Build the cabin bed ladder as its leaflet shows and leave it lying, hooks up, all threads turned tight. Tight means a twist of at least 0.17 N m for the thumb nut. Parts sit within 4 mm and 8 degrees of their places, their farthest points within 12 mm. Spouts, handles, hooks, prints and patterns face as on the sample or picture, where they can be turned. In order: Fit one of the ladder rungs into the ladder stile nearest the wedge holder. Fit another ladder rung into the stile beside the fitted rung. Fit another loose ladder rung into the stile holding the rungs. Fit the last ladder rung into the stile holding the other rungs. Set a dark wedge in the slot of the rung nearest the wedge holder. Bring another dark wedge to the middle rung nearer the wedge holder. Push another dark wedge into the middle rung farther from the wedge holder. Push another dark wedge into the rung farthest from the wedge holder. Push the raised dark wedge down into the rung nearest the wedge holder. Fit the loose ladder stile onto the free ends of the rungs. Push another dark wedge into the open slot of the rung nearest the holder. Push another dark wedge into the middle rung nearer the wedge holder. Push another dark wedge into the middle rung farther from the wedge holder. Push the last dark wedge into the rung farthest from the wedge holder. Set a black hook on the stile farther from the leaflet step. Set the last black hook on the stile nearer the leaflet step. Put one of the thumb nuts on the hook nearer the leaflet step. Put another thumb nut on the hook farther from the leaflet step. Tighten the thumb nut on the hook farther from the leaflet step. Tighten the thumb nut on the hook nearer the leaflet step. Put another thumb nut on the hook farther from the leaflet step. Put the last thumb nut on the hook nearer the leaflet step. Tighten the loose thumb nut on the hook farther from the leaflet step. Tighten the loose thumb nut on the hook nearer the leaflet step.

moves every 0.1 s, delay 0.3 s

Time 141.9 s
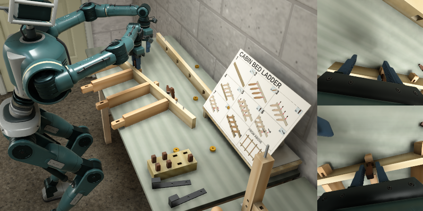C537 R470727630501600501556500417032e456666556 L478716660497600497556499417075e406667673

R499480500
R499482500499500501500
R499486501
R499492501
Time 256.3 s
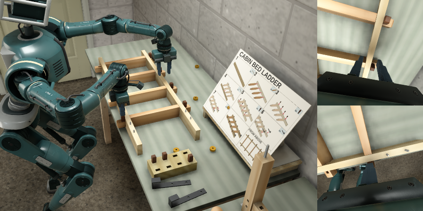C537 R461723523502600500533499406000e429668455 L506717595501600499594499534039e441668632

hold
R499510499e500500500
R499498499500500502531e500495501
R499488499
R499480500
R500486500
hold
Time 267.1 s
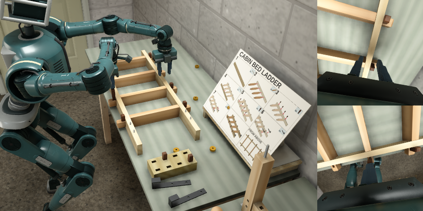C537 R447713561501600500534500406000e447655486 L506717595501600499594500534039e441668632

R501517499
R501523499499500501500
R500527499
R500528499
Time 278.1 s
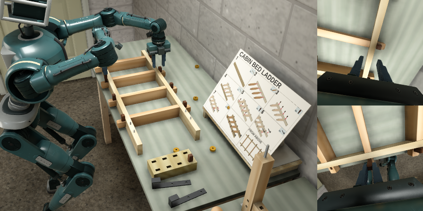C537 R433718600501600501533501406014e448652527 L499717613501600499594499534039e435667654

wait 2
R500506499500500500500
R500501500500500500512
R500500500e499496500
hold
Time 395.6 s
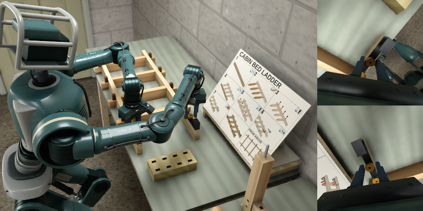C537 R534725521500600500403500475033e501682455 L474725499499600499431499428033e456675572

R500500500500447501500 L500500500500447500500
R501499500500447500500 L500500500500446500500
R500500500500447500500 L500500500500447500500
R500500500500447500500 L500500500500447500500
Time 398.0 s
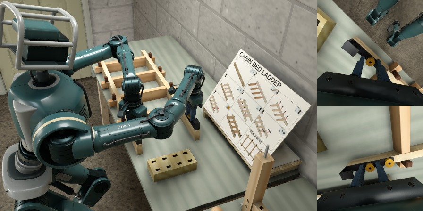C537 R534724521500600500458500591033e502677454 L474725499500600499417500555033e456667572

R500500500500544500500 L500500500500543500500e500500500
R500500500500552500500 L500500500500552500500
R500500500500553500500e500498499 L500500500500553500500
R500500500500553500500 L500500500500553500500
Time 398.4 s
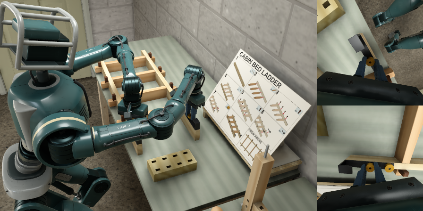C537 R534724521500600500448500585022e502677454 L474725499500600499410500544023e456668572

R500500500500554500500 L500500500500554500500
R500500500500554500500 L500500500500554500500
R500500500500554500500 L500500501500554500500
R500500500500553500500e500500499 L500500501500553500500
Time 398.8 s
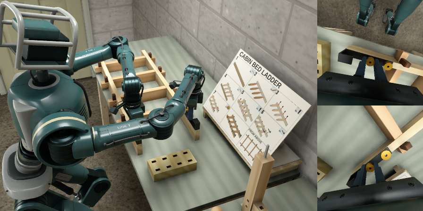C537 R534725521499600500525500597022e502677454 L474725499500600499470501595023e456669572

R500500500500553500500 L500500500500553500500
R499500499499553500500 L500500500500553500500
R499500499499553500500 L500500500500554500500e500501500
R499500500500554500500e500500499 L500500501500554500500
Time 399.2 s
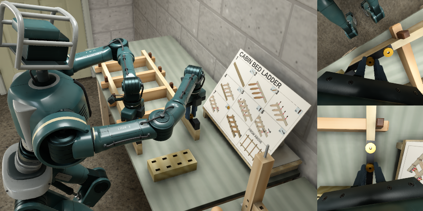C537 R534725521500600501592500538022e502678454 L474725499500600499558501581023e456671572

R499500500500554500500 L501500501500553500500
R499500500500554500500 L501500501500553500500
R499500500500553500500 L501500501500554499500
R499500500500553501500e500500501 L501500501500554499500
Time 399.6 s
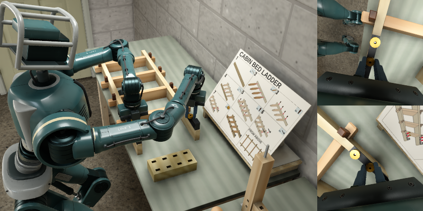C537 R534725521500600501595500468022e502679454 L474725499500600499597501523023e456672572

R499500500500554501500 L501500501500553500500e500501500
R499500500500553500500 L502500501500553500500
R498500500500553500500 L502500501500553499500
R498500500500554501500 L502500500500553499500
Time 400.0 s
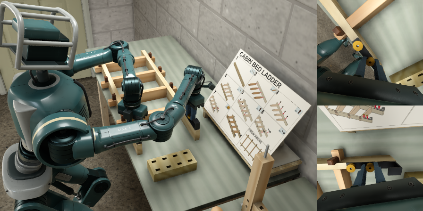C537 R534725521500600500541500409022e501680454 L474725499499600499583500444023e456674572

R498500500500553501500 L502500500500553499500e500500500
R498500500500553501500 L502500500500554499500
R499500501500553501500e499501502 L502500500500553499500
R499500501500554500500 L502500500500553499500
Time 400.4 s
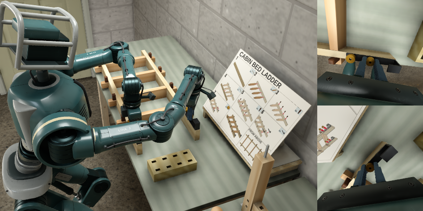C537 R534725521500600500461500408022e501681454 L474725499499600499517499401023e456675572

R498500501500550500500 L501500500500550500500
R498500501500531500500 L501500500500532500500
hold
hold
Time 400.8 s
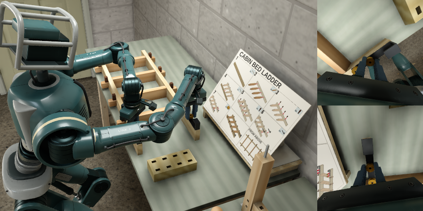C537 R534725521500600500406500465022e501682454 L474725499500600499440499420023e456675572

hold
R500500500500500500500
hold
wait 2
R499500500500499500510 L501500500500499500510
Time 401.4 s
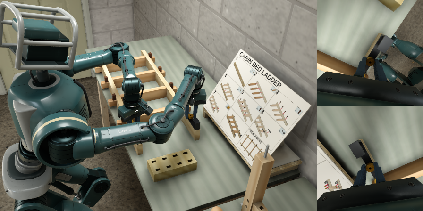C537 R534725521500600500400500493022e501683455 L474725499499600499420499441023e456676572

R499500501500495500500 L501500500500495500500
R499500501500476500500 L500500500500476500500
R500500500500456500500 L500500500500457500500
R500500500500448500500 L500500500500448500500
R500500500500447500500 L500500500500446500500
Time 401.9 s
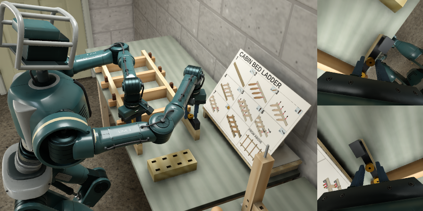C537 R534725521500600500401500485032e501683455 L474725499499600499425499434033e456676572

R500499500500446500500e501495499 L500500500500446500500e499495500
R500499500499447500500 L500500500500447500500
R500500499499447500500 L500500500500446500500
R500501500500447501500 L499501500500447500500
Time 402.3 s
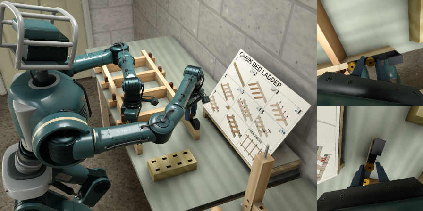C537 R534725521500600500441500419032e501683454 L474725499499600499493499400033e456676572

R501500500500447501500e500496500 L500500500500447500500
R500500500500446500500 L500500500500446500500
R500500500500446500500 L500500500500446500500
R500500500500447500500 L500500499500447501500e500494500
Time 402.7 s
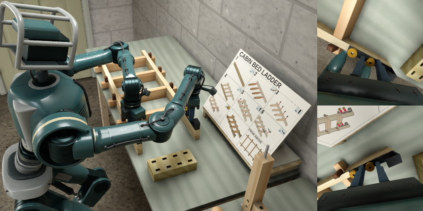C537 R534725521499600500519500402032e501681454 L474725499500600499568499427033e456675573

R500500500500447500500 L500500500500447501500
R500500500500447500500e500495498 L500500500500447500500
R500500500500446500500 L500500500500446500500
R500500500500447500500 L500500500500446500500
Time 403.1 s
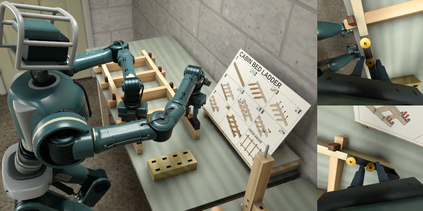C537 R534725521500600500585500447032e501680454 L474725499500600499600500500033e456674573

R500501500500447500500 L500500500500447500500
R500500500500447500500 L500500500500447500500
R500500500500447500500 L500500500500447500500
R500500500500446500500e501496499 L500500500500446500500e500496500
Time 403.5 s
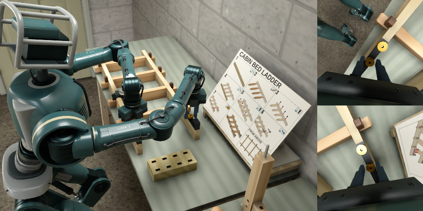C537 R534725521500600500597500525032e501679454 L474725499500600499567501574033e456672573

R500500500500446500500 L500500500500446500500
R500499499500446500500 L500500500500446500500
R500499500500447500500 L500499500499447500500
R500500500500447500500 L500500500499447500500e499495501
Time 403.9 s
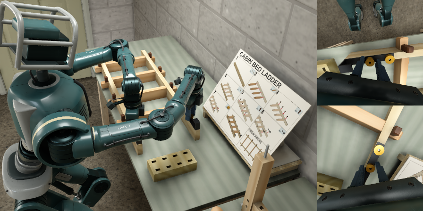C537 R534725521500600500538500593032e502678454 L474725499500600499482501598033e456671572

R500500500500447500500 L500500500500447501500
R500500500500451500468 L500500500500450501468
R500500500500470500500e501496500 L500500500500470500500
R500500500500494500500 L500500500500494499500
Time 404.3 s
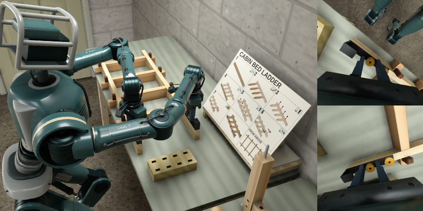C537 R534725521500600500468500595032e502678454 L474725499500600499422501562033e456670573

R500500500500522500500 L500500500500522500500
R500500500500543500500 L500500500500544500500e500501501
R500500500500552500500 L500500500500552500500
R500500500500554500500 L500500500500553500500
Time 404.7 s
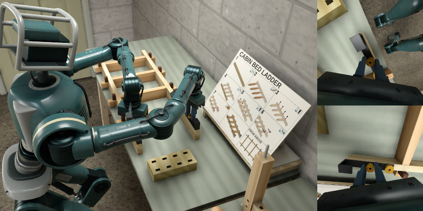C537 R534725521500600500441500581023e502677454 L474725499500600499407500536024e456670572

R500500500500554500500 L500500500500554500500
R500500500500554499500 L500500500500554500500e500500500
R500500499500553499500 L500500500500553500500
R500500499500553500500e500500498 L500500500500554500500
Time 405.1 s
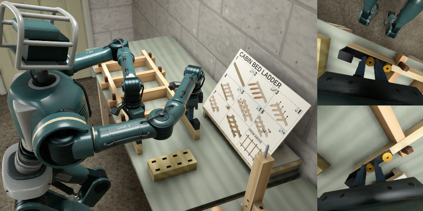C537 R534725521499600500516500599023e502678454 L474725499500600499460501592024e456671572

R500500499500554500500 L500500500500554500500
R500500500500554500500 L500500501500553500500
R500500500500554500500 L500500501500553500500
R499500499500553500500e501500500 L500500501500554500500
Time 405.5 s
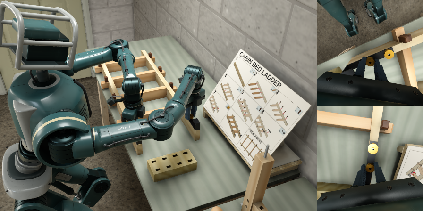C537 R534725521500600500583500556023e502679454 L474725499500600499540501592024e456672572

R499500499500553500500 L500500501500554500500
R499500499500554500500 L501500501500553500500e500501500
R499500500500553500500 L501500501500553500500
R498500500500553500500 L501500501500554500500
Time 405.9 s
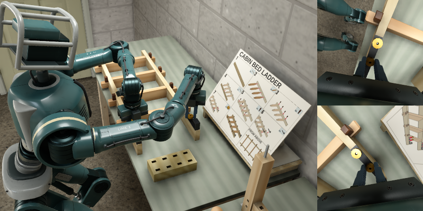C537 R534725521500600500597500478023e501679454 L474725499500600499594501533024e456674572

R498500500500554501500 L501500501500553500500
R498500500500554501500 L502500501500553499500
R498500501500553501500e500500502 L502500501500553499500e501499501
R498500501500553501500 L502500501500553499500
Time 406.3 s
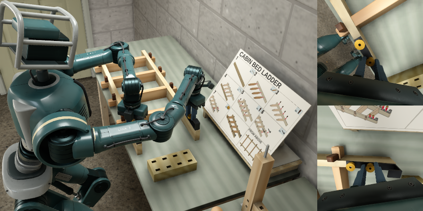C537 R534725521501600500550500413023e501680454 L474725499499600499589500454024e456675572

R498500501500553500500 L502500500500554499500
R498500501500553500500 L502500500500554500500
R498500501500554501500e499501501 L502500500500553500500
R498500501501553501500 L502500500500553499500
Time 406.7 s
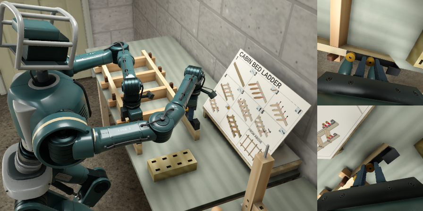C537 R535725521500600500471500404023e501681454 L474725499499600499527499404024e456675572

R498500501501553500500 L501500500499553499500
R498500501500549500500 L501500500499549499500e500499501
R498500502500530500500 L501500500500530500500
R499500502500510500500 L501500500500511500500
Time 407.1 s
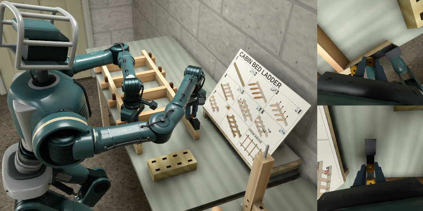C537 R534725520500600500410500457023e501682454 L474726499499600499448499415024e456676572

hold
hold
R499500501500499500510 L501500500500499500510
R499500501500495500509 L501500500500495500509
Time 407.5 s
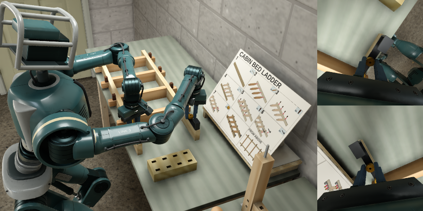C537 R534725520500600500400500493023e501683455 L474726499499600499420499440023e456676572

R499500501500476500500 L500500500500476500500
R500500501500456500500e501494499 L500500500500456500500
R500500500500448500500 L500500500500448500500
R500499500500447500500 L500500500500447500500
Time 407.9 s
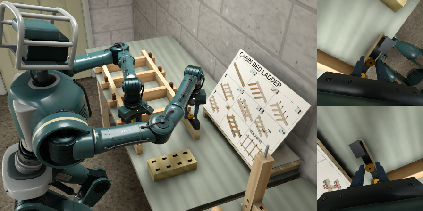C537 R534725521500600500401500485032e501683455 L474726499499600499425499434032e456676572

R500500500500447501500 L500500499500446500500e500495499
R500500500500447501500 L500500500500446500500
R500500500500447500500 L500500500500447500500
R500500500500446500500 L499500500500447500500
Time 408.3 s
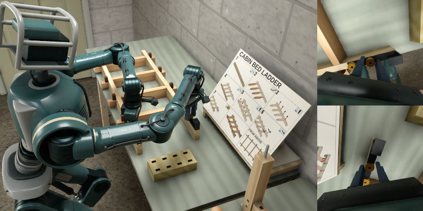C537 R534725521500600500449500414032e501681454 L474726499499600499504499400032e456675572

R500500500500446500500 L500500500500446500500
R500500500500447500500e501494499 L500500500500446500500
R500500500500447500500 L500500500500447500500e500497500
R500499500500447500500 L500500500500447500500
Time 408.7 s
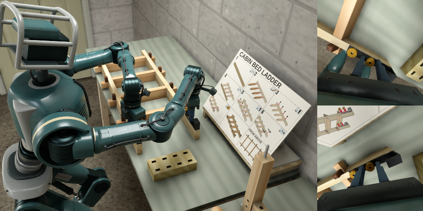C537 R534725521500600500519500402032e501681454 L474725499500600499569499427032e456675573

R500500500500446500500 L500500500500446501500
R500501500500446500500 L500500500500446501500e500497500
R500500500500447500500 L500500500500446500500
R500499499500447500500 L500500500500447500500
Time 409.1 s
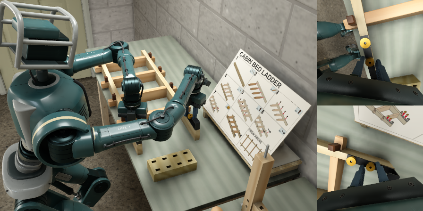C537 R534725521500600500584500446032e502679454 L474725499500600499600500501032e456674573

R500500500500447500500 L500500500500447500500e500495499
R501500500500446500500 L500499500500446500500
R500500500500447500500e500497499 L500499500500447500500
R500500500500447500500 L500500500500447500500
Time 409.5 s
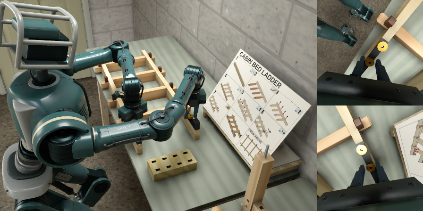C537 R534725521500600500597500525032e502679454 L474726499500600499567501574032e456674573

R500500500500446500500 L500500500500446500500
R500500500500447500500 L500500500500447500500
R500500500500447500500e500497499 L500500500500447500500
R500500500500447499500 L500500500500447500500e500495499
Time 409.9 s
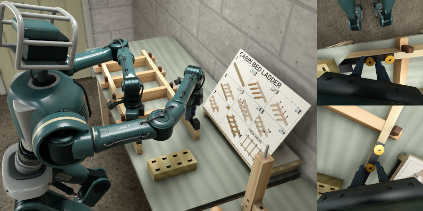C537 R534725521499600500548500588032e502678454 L474725499500600499492501600032e456672572

R500499500500447500500 L500500500499447500500
R500500500500450500468 L500500500499450500468
R500500500500469500500 L500500500500469500500
R500500500500494500500 L500500500500494500500
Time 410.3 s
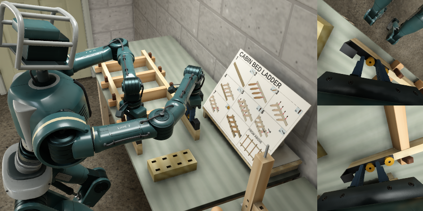C537 R534725521500600500469500595032e502677453 L474725499500600499422500562032e456671572

R500500500500522500500 L500500500500522500500
R500500500500543500500e500498499 L500500500500543500500
R500500500500552500500 L500500500500552500500e500500500
R500500500500554500500 L500500500500553500500
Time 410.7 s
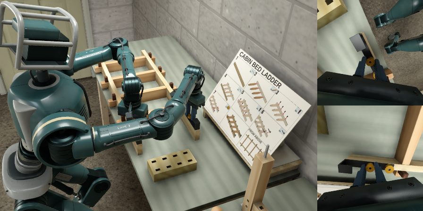C537 R534725521500600500448500586024e502678454 L474725499500600499410500543024e456671573

R500500500500554500500 L500500500500554500500
R500500500500554500500 L500500500500554500500
R500500499500553500500 L500500500500553500500
R500500499500553500500 L500500500500553500500
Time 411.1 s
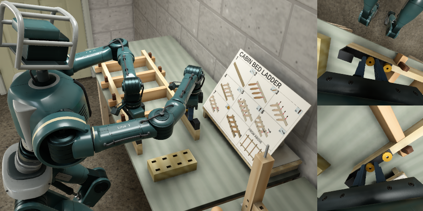C537 R534725521500600500516500599024e502677454 L474725499500600499459501591024e456671573

R500500499500554500500e500499499 L500500500500554500500e499499501
R500500500500554500500 L500500501500554500500
R500500500500553500500 L500500501500553500500
R499500500500553500500 L500500501500553500500
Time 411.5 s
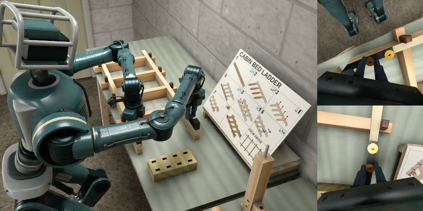C537 R534725521500600500583500555024e502679454 L474725499499600499539501592024e456673572

R499500499500553500500 L500500501500553500500
R499500499500554500500e501499500 L501500501500554500500
R499500500499553500500 L501500501500553499500
R499500500500553501500 L501500501500553499500
